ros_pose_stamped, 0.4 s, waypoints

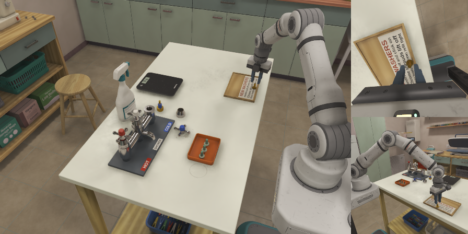R 345 -573 58, 0 -1 -100, -98 21 0, 24. Base. Camera 279 728 900, 28 -70 -66, -93 -36 -1
pose: {position: {x: 0.3451, y: -0.5735, z: 0.0581}, orientation: {x: 0.627, y: -0.779, z: 0.004, w: 0.001}}
gripper: {position: 0.0241}
base: {forward: 0.0000, left: 0.0000, turn_left: 0.000}

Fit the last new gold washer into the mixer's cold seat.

pose: {position: {x: 0.3449, y: -0.5726, z: 0.0391}, orientation: {x: 0.627, y: -0.779, z: 0.005, w: 0.001}}
base: {forward: 0.0001, left: 0.0000, turn_left: 0.000}
